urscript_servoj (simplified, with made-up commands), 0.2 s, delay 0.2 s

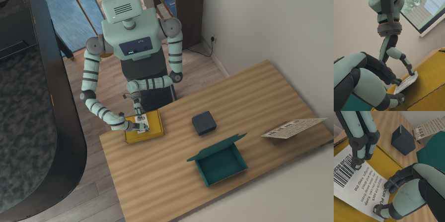R joints 61 38 -42 79 108 -82 -18, 557 -93 87, 0 1 -100, 18 98 1, 33, tips 13 16 105, 18 62 105, 4 62 105. L joints 49 3 -71 96 -5 -116 123, 472 -94 104, 71 -2 -71, -71 -10 -70, 28, tips 13 -16 103, 18 -56 105, 4 -56 105. Torso joints 223. Base. Camera 987 101 1250, -40 -1 -92, 21 97 -11
right: servoj([1.0647, 0.6656, -0.7320, 1.3787, 1.8913, -1.4375, -0.3098])
right: rq_move(149)
right: set_thumb([0.013, 0.016, 0.105])
right: set_index([0.018, 0.062, 0.105])
right: set_middle([0.004, 0.062, 0.105])
left: servoj([0.8611, 0.0610, -1.2336, 1.6838, -0.0802, -2.0279, 2.1527])
left: rq_move(168)
left: set_thumb([0.013, -0.016, 0.103])
left: set_index([0.018, -0.056, 0.105])
left: set_middle([0.004, -0.056, 0.105])
set_torso([0.223])
set_base([0.000, 0.000, 0.0000])

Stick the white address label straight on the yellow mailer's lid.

right: servoj([1.0586, 0.6617, -0.7332, 1.3690, 1.8877, -1.4349, -0.3204])
right: rq_move(141)
right: set_thumb([0.013, 0.015, 0.105])
right: set_index([0.018, 0.063, 0.106])
right: set_middle([0.004, 0.065, 0.106])
left: servoj([0.8376, 0.0512, -1.2399, 1.7043, -0.0932, -2.0497, 2.1473])
left: rq_move(182)
left: set_thumb([0.013, -0.021, 0.104])
left: set_index([0.018, -0.057, 0.105])
left: set_middle([0.004, -0.056, 0.104])
set_base([0.000, 0.000, -0.0002])
